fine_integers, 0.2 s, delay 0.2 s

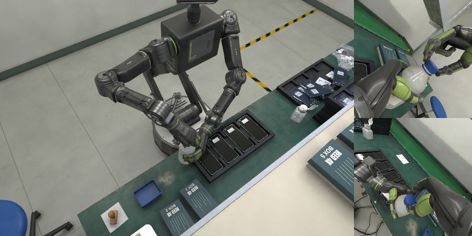R 469 -359 215, -7 13 -99, 90 44 0, 25, tips 14 25 124, 24 66 126, 6 65 125, -10 43 56, -22 42 51. L 468 -380 134, -25 -96 -9, -97 26 0, 55, tips 15 -3 125, 20 -72 125, 4 -73 125, -13 -79 121, -28 -90 109. Camera 856 -711 1129, -46 34 -82, 58 81 2
46943,-35923,21506,-15893,-25634,-1111,2502,1423,2548,12434,2383,6646,12578,568,6455,12471,-995,4271,5595,-2165,4161,5105,46766,-37992,13396,10711,-13930,9831,5461,1501,-326,12517,2034,-7245,12507,351,-7327,12532,-1286,-7873,12150,-2762,-8970,10901

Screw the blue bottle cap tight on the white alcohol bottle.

46655,-35767,21536,-23339,-19500,-1648,1010,1797,4732,11835,2265,5377,12196,565,5496,12091,-1006,4295,5562,-2125,4171,5172,46812,-37957,13401,10742,-13899,9782,3976,1657,-3843,12312,1992,-4853,11823,399,-6065,12144,-1245,-7186,12061,-2753,-8594,10936
